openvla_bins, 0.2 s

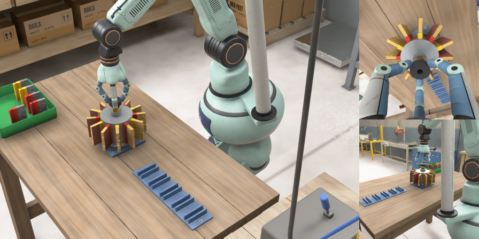R -219 -62 1672, 1 80 59, 94 20 -29, 37, tips 0 -25 146, 24 14 146, -23 15 146. Base. Camera 1120, 0 -80 -60

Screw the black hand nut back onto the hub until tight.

128 128 128 129 197 180 40 128 128 128 128 128 128 128 128 128 128 128 128
